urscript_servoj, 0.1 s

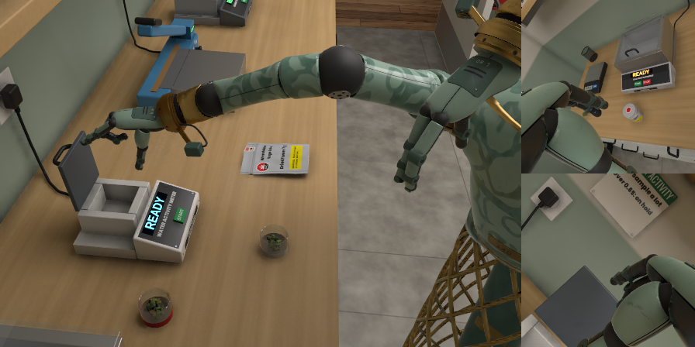R joints 119 13 -50 73 -35 24 68, 525 -519 189, 42 -32 -85, 67 -52 53, 59, tips 15 -9 104, 13 89 104, 5 37 64. L joints 150 -2 88 64 112 97 -113, 347 -46 386, 0 0 -100, -100 0 0, 81, tips 13 10 103, 18 -89 104, 3 -89 105. Torso joints 741. Camera 755 163 720, -48 -59 -65, -78 63 1
servoj([2.0850, 0.2233, -0.8800, 1.2654, -0.6142, 0.4114, 1.1818]) # right
rq_move(67) # right
set_thumb([0.015, -0.009, 0.104]) # right
set_index([0.013, 0.089, 0.104]) # right
set_middle([0.005, 0.037, 0.064]) # right
servoj([2.6177, -0.0380, 1.5367, 1.1188, 1.9519, 1.6986, -1.9661]) # left
rq_move(0) # left
set_thumb([0.013, 0.010, 0.103]) # left
set_index([0.018, -0.089, 0.104]) # left
set_middle([0.003, -0.089, 0.105]) # left
set_torso([0.741])

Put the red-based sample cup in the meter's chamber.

servoj([2.0972, 0.1966, -0.8709, 1.3045, -0.5930, 0.4103, 1.1873]) # right
rq_move(63) # right
set_thumb([0.012, -0.010, 0.104]) # right
set_middle([0.005, 0.037, 0.062]) # right
servoj([2.6177, -0.0364, 1.5368, 1.1205, 1.9520, 1.6985, -1.9656]) # left
